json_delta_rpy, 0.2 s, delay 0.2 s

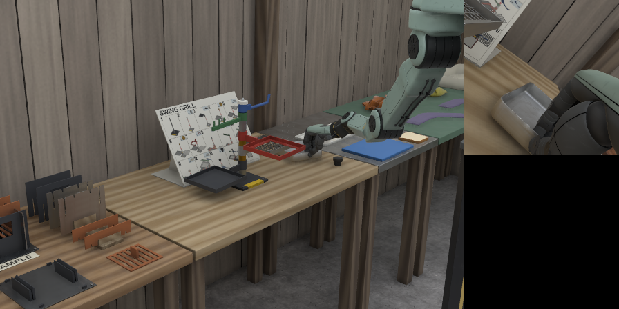R 725 -439 35, 36 -8 -93, 91 -20 37, 0, tips 20 48 147, 23 65 149, 6 61 149, -16 59 144. Base. Camera -570 1681 887, 59 -74 -33, -78 -63 0

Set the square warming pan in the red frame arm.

{"arm": {"position": {"x": -1.1, "y": 0.5, "z": 3.7}, "thumb": {"thumb_x": -1.0, "thumb_y": -0.1, "thumb_z": 0.0}}}
